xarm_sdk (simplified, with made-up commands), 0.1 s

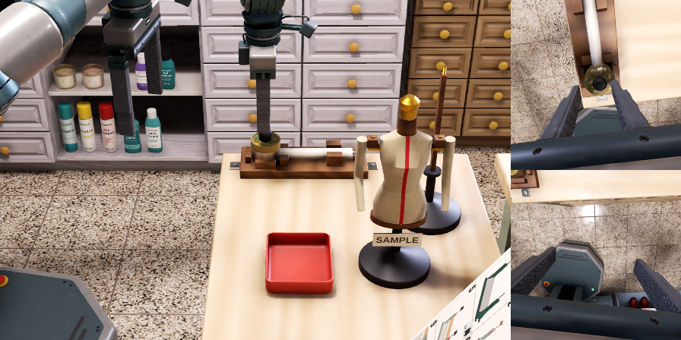R 503 -142 256, 0 0 -100, 0 -100 0, 128. L 652 108 107, 0 0 -100, 20 -98 0, 50. Camera 958 -1268 924, -19 81 -55, 98 22 -2
right.set_servo_cartesian([502.9, -141.8, 255.7, 179.9, 0.1, 0.0])
right.set_gripper_position(850)
left.set_servo_cartesian([651.8, 107.9, 107.4, -179.9, 0.2, 11.6])
left.set_gripper_position(331)

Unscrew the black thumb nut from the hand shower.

right.set_servo_cartesian([502.9, -141.9, 255.7, 179.9, 0.1, 0.0])
left.set_servo_cartesian([654.9, 101.5, 90.3, -179.9, 0.2, 11.5])
